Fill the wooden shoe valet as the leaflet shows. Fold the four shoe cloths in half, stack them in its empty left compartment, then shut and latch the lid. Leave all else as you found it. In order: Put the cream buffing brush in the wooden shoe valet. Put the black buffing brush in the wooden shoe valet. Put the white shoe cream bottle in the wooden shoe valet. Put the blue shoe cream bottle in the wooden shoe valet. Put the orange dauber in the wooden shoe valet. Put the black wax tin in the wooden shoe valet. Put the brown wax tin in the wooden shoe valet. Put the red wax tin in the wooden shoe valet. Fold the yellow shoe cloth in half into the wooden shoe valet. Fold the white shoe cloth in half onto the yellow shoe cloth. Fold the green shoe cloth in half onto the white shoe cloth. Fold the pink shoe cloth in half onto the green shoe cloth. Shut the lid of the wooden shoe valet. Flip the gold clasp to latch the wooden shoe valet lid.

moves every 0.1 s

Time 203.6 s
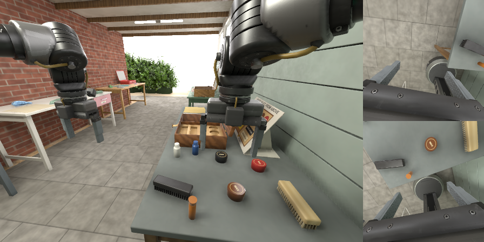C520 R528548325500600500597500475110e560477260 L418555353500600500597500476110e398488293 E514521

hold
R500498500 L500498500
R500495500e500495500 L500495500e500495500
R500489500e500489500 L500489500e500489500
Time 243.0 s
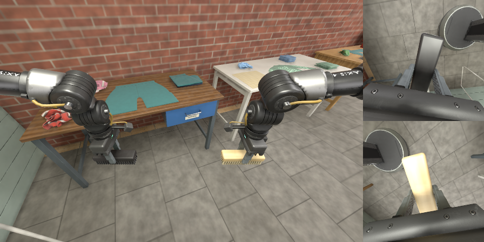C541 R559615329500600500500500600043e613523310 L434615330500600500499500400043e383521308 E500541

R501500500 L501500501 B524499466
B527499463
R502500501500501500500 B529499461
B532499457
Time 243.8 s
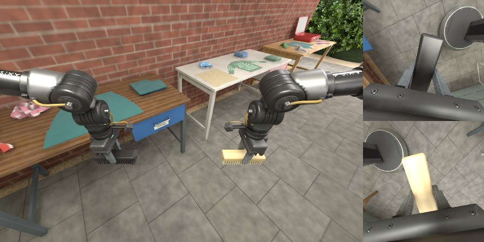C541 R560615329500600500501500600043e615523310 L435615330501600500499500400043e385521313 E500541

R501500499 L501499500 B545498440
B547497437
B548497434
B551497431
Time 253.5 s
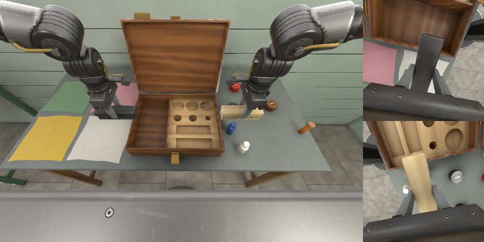C557 R559610333500600500501500600043e613518314 L434610334500600500499500400043e383516312 E500557

hold
hold
R491501496
R480503492
R467505487
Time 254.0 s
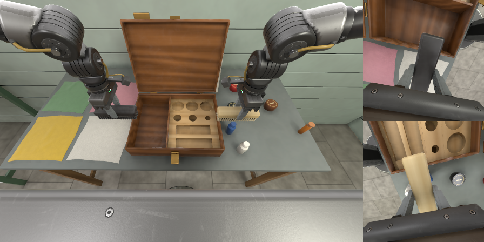C557 R555611331500600500501500600043e609518316 L434610334500600500499500400043e382516312 E500557

R459506483
R455507482
R454507481e455501518
R455508481e453501516
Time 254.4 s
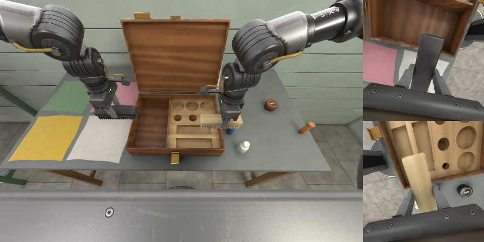C557 R536614323501600500501500600043e593519323 L434610334500600500499500400043e383516312 E500557

R455507481e452504514
R454509481e450506512
R457512483
R467517487
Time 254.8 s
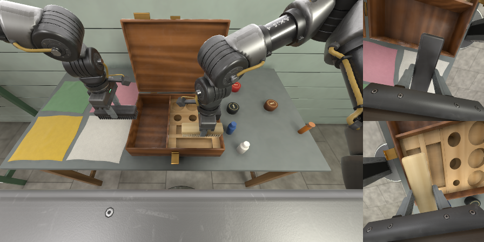C557 R518618317501600500501500600043e573521329 L434610334500600500499500400043e383516312 E500557

R479523491
R491523496
R498518499
R501509500
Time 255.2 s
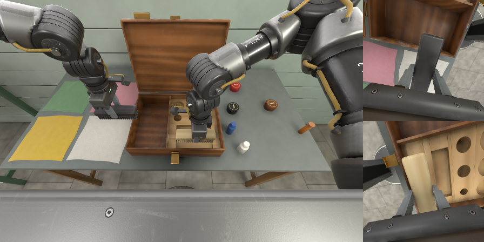C557 R514627315500600500501500600043e565529331 L434610334500600500499500400043e383516312 E500557

hold
R500500499
hold
hold
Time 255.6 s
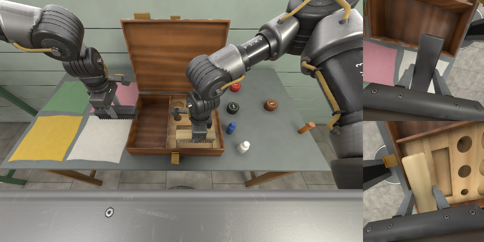C557 R514627315500600500501500600043e565530331 L434610334500600500499500400043e383516312 E500557

R500503500
R500506499
R500511499
R499513498
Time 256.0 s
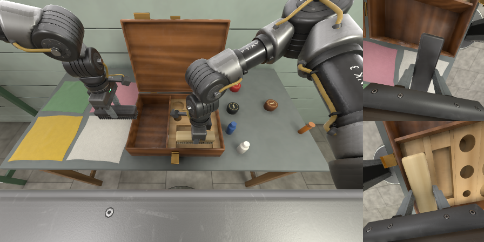C557 R514631315500600500501500600043e565532332 L434610334500600500499500400043e383516312 E500557

R499514498
R500514498
R501513499
R500511500
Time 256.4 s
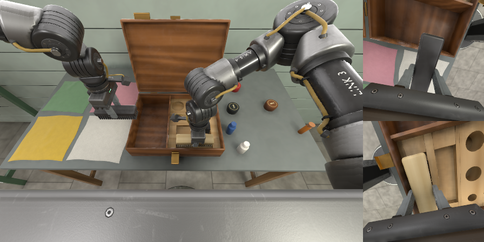C557 R514636314500600500501500600043e564537332 L434610334500600500499500400043e383516312 E500557

R500510500
R500510500e496506500
R500508500
R500505500
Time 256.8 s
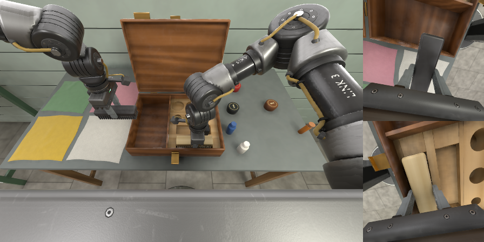C557 R514640314500600500501500600043e563540333 L434610334500600500499500400043e383516312 E500557

R500503500
hold
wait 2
R500499499500500500515
R500499499500500500508
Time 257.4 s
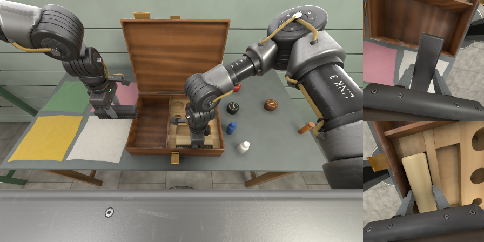C557 R514641314500600500501500600043e563541333 L434610334500600500499500400043e383516312 E500557

hold
hold
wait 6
R501496500 L506500499
R501491500 L513501499
